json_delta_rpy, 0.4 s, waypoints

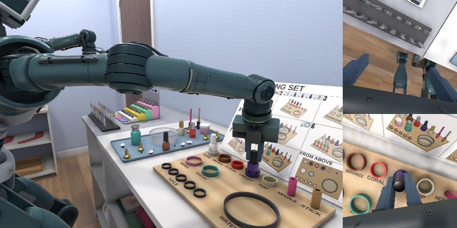R 508 -608 74, 28 11 -95, 35 -94 0, 18. L 393 223 263, 0 0 -100, 0 -100 0, 110. Base. Camera -37 -863 335, 65 72 -23, 74 -67 -1

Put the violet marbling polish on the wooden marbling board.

{"right": {"position": {"x": 0.1, "y": 0.0, "z": -1.0}, "rotation": {"roll": 0.1, "pitch": 0.1, "yaw": 0.0}, "grip": 0.37}, "left": {"position": {"x": 0.1, "y": -0.1, "z": -0.1}}, "base": {"forward": -0.1, "left": -0.2, "turn_left": 0.0}}
